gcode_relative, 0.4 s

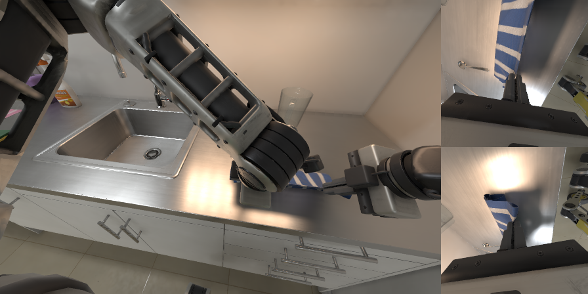R 369 -181 983, 37 27 -89, -91 -7 -40, 2. L 351 1 982, 49 3 -87, -87 -7 -49, 2. Base. Camera 122 20 1277, 73 18 -66, 24 -97 0

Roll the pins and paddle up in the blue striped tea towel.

T1 G91 G1 X-5.1 Y-0.1 Z-43.1 A0.1 B1.1 C0.0 S19.3
T2 G91 G1 X-4.4 Y-0.3 Z-42.8 A0.4 B-4.7 C-0.1 S19.4
